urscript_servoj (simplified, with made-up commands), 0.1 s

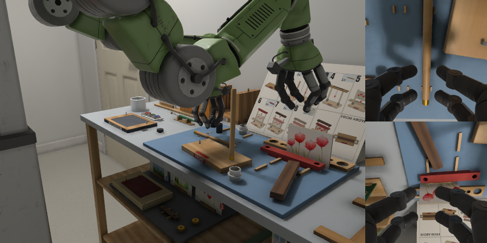R joints 2 -13 38 99 47 -130 -43, 507 -216 215, 34 -1 -94, 4 100 0, 23, tips 18 -19 147, 18 19 147, -18 19 147, -18 -19 147. L joints -6 1 54 31 33 -105 39, 542 150 73, -1 0 -100, -100 0 1, 23, tips 18 20 147, 18 -19 147, -18 -19 147, -18 20 147. Torso joints 789. Base. Camera -145 -593 381, 58 76 -29, 79 -62 -2
right: servoj([0.0431, -0.2301, 0.6591, 1.7272, 0.8244, -2.2745, -0.7480])
right: rq_move(209)
right: set_thumb([0.018, -0.019, 0.147])
right: set_index([0.018, 0.019, 0.147])
right: set_middle([-0.018, 0.019, 0.147])
right: set_ring([-0.018, -0.019, 0.147])
left: servoj([-0.0997, 0.0138, 0.9498, 0.5445, 0.5800, -1.8288, 0.6750])
left: rq_move(208)
left: set_thumb([0.018, 0.020, 0.147])
left: set_index([0.018, -0.019, 0.147])
left: set_middle([-0.018, -0.019, 0.147])
left: set_ring([-0.018, 0.020, 0.147])
set_torso([0.789])
set_base([0.000, 0.000, 0.0000])

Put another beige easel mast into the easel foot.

right: servoj([0.0435, -0.2293, 0.6589, 1.7263, 0.8248, -2.2745, -0.7483])
right: rq_move(208)
right: set_thumb([0.018, -0.020, 0.147])
right: set_index([0.018, 0.020, 0.147])
right: set_middle([-0.018, 0.020, 0.147])
right: set_ring([-0.018, -0.020, 0.147])
left: servoj([-0.1046, 0.0238, 0.9286, 0.5406, 0.5616, -1.8059, 0.6718])
left: set_ring([-0.018, 0.021, 0.147])
set_base([0.000, 0.000, -0.0001])
